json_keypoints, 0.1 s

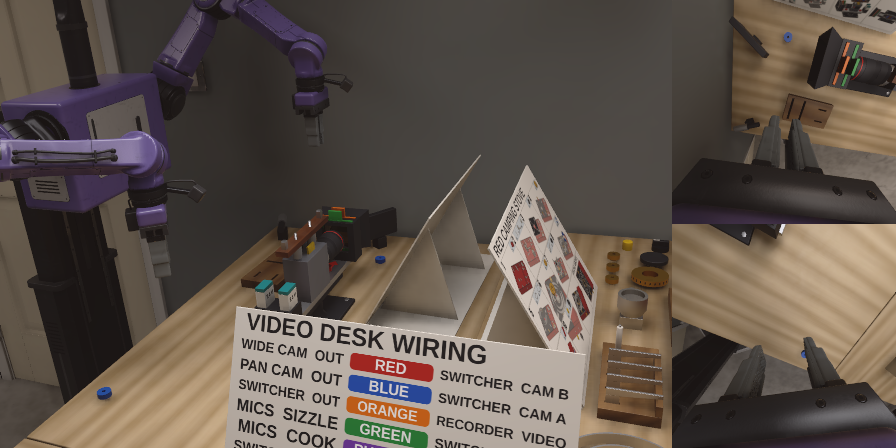R 417 -291 231, 1 0 -100, 60 -80 1, 51. L 500 250 322, 0 0 -100, 1 -100 0, 15. Base. Camera 1199 -1226 755, -38 85 -37, 92 38 -8
{"right": {"points": [415.9, -290.2, 351.4, 396.0, -262.1, 231.1, 438.2, -319.1, 231.7]}, "left": {"points": [499.7, 250.0, 442.1, 500.2, 232.6, 322.1, 499.8, 267.3, 322.1]}, "base": [0.0, 0.0, 0.000]}

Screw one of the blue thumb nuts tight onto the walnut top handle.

{"right": {"points": [375.4, -347.3, 342.2, 361.4, -316.4, 221.8, 390.3, -381.2, 222.7]}, "left": {"points": [499.5, 249.7, 442.1, 500.1, 232.4, 322.1, 499.7, 267.1, 322.2]}, "base": [-0.1, 0.0, 0.000]}
